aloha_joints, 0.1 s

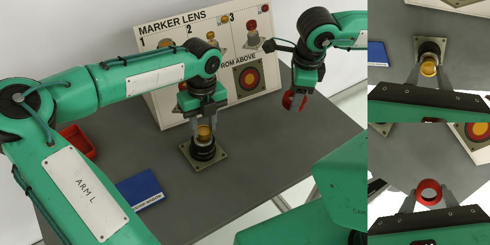R joints 109 50 -92 122 -73 94 -165, 463 -199 142, 1 0 -100, 84 -54 0, 57. L joints 115 23 -108 105 119 -80 75, 491 42 103, -14 0 -99, 0 -100 0, 38. Torso joints 548. Camera 10 278 757, 61 -23 -76, -38 -93 -2
[2.011, 0.408, -1.877, 1.841, 2.070, -1.392, 1.304, 0.34, 1.908, 0.874, -1.602, 2.129, -1.274, 1.644, -2.874, 0.52, 0.548]

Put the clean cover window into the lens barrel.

[2.010, 0.409, -1.878, 1.843, 2.068, -1.390, 1.305, 0.25, 1.908, 0.874, -1.602, 2.128, -1.274, 1.645, -2.874, 0.43, 0.548]
